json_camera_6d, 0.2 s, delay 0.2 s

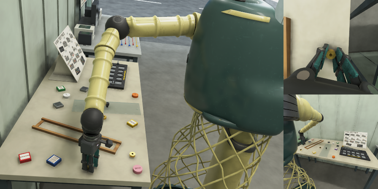R -217 295 1094, -13 87 48, -31 43 -85, 25. Base. Camera 835, 13 -87 -48
{"arm": {"position": [-0.217, 0.295, 1.094], "rotation": [0.943, 0.259, -0.211, -0.308, 0.429, -0.849], "gripper": 0.025}, "base": [0.000, 0.000, 0.000]}

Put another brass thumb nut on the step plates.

{"arm": {"position": [-0.210, 0.235, 1.073], "rotation": [0.954, 0.244, -0.175, -0.269, 0.438, -0.858], "gripper": 0.012}, "base": [0.000, 0.000, 0.000]}
